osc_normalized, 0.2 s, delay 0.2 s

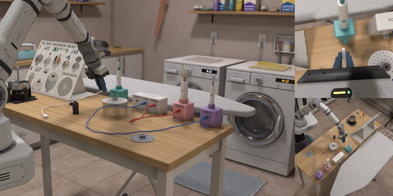R 641 302 85, 37 7 -93, 18 -98 0, 12. Base. Camera -149 -1018 434, 61 76 -25, 78 -62 2

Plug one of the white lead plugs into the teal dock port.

[0.055, 0.008, -0.049, 0.000, 0.000, 0.000, 1.00, 0.000, 0.000, 0.000]
